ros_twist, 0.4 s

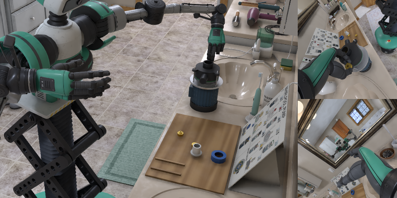R 425 -334 585, 31 95 -4, 95 -31 6, 96, tips 15 -12 123, 21 106 124, 4 106 125, -13 107 122, -28 104 102. L 386 640 227, -1 0 -100, -38 93 1, 16, tips 17 -33 124, 24 -63 125, 6 -65 125, -10 -43 56, -22 -41 51. Base. Camera 1015 -1106 1077, -41 75 -51, 87 50 4

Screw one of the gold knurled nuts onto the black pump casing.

right_twist: {linear: {x: 0.000, y: 0.000, z: 0.000}, angular: {x: 0.00, y: 0.00, z: 0.00}}
right_gripper: {position: 0.096}
right_thumb: {thumb_x: 0.000, thumb_y: 0.000, thumb_z: 0.000}
right_index: {index_x: 0.000, index_y: 0.000, index_z: 0.000}
right_middle: {middle_x: 0.000, middle_y: 0.000, middle_z: 0.000}
right_ring: {ring_x: 0.000, ring_y: 0.000, ring_z: 0.000}
right_little: {little_x: 0.000, little_y: 0.000, little_z: 0.000}
left_twist: {linear: {x: -0.001, y: 0.008, z: -0.004}, angular: {x: 0.00, y: 0.01, z: 0.33}}
left_gripper: {position: 0.017}
left_thumb: {thumb_x: 0.006, thumb_y: 0.046, thumb_z: 0.015}
left_index: {index_x: 0.004, index_y: -0.023, index_z: 0.006}
left_middle: {middle_x: 0.000, middle_y: -0.027, middle_z: 0.009}
left_ring: {ring_x: 0.000, ring_y: 0.000, ring_z: 0.000}
left_little: {little_x: 0.000, little_y: 0.000, little_z: 0.000}
cmd_vel: {linear: {x: 0.000, y: 0.000}, angular: {z: -0.002}}
